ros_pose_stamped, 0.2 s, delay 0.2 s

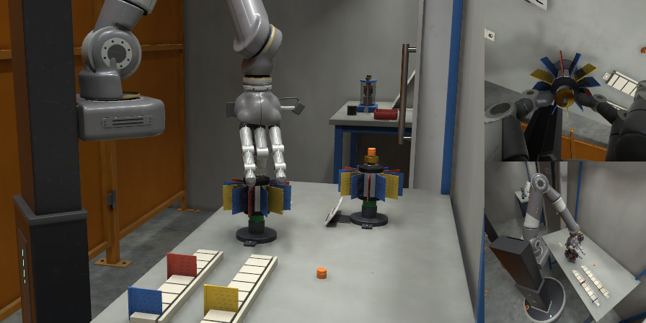R 289 -279 1008, 0 -1 -100, -36 -93 1, 38, tips 0 -32 158, 30 125 157, 0 29 160, -30 125 157. Base. Camera -358 -1433 1296, 46 87 -20, 88 -47 0
pose: {position: {x: 0.2892, y: -0.2789, z: 1.0076}, orientation: {x: 0.983, y: -0.182, z: -0.001, w: 0.003}}
gripper: {position: 0.0377}
thumb: {thumb_x: 0.0000, thumb_y: -0.0316, thumb_z: 0.1576}
index: {index_x: 0.0303, index_y: 0.1247, index_z: 0.1569}
middle: {middle_x: 0.0000, middle_y: 0.0294, middle_z: 0.1599}
ring: {ring_x: -0.0303, ring_y: 0.1249, ring_z: 0.1568}
base: {forward: 0.0000, left: 0.0000, turn_left: 0.000}

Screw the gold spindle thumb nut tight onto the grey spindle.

pose: {position: {x: 0.2894, y: -0.2791, z: 1.0074}, orientation: {x: 0.967, y: 0.255, z: 0.001, w: 0.000}}
gripper: {position: 0.0380}
thumb: {thumb_x: 0.0000, thumb_y: -0.0322, thumb_z: 0.1579}
index: {index_x: 0.0303, index_y: 0.1251, index_z: 0.1572}
middle: {middle_x: 0.0000, middle_y: 0.0297, middle_z: 0.1600}
ring: {ring_x: -0.0303, ring_y: 0.1250, ring_z: 0.1572}
base: {forward: -0.0002, left: 0.0000, turn_left: 0.000}
